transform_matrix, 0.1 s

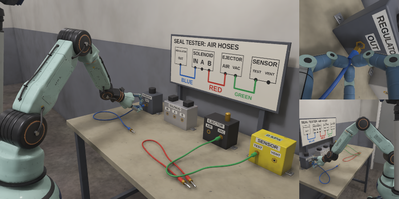R 616 229 899, 84 -1 -54, 26 -87 43, 7, tips 0 -10 134, 12 6 133, -9 6 134. Base. Camera -160 -843 1388, 59 75 -32, 79 -62 0
matrix: 0.470 0.262 0.843 0.616 0.501 -0.866 -0.010 0.229 0.727 0.427 -0.538 0.899; gripper: 0.007; thumb: 0.000 -0.010 0.134; index: 0.012 0.006 0.133; middle: -0.009 0.006 0.134
base: 0.000 0.000 0.000

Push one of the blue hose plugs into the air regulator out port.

matrix: 0.470 0.262 0.843 0.621 0.500 -0.866 -0.010 0.229 0.727 0.427 -0.538 0.899; gripper: 0.000; thumb: 0.000 -0.006 0.131; index: 0.004 0.002 0.130; middle: -0.003 0.002 0.129
